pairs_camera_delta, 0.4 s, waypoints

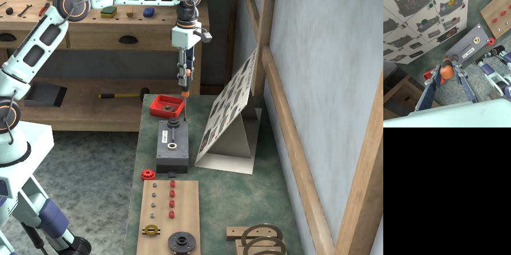R -20 -168 1692, -3 84 55, -44 48 -76, 32. Base. Camera 1051, 3 -83 -56

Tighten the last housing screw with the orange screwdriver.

position x=+0 y=+3 z=+2 rotation rx=-1.1 ry=+47.1 rz=+31.0 grip=-9 | base forward=+0 left=+0 turn_left=+0.0
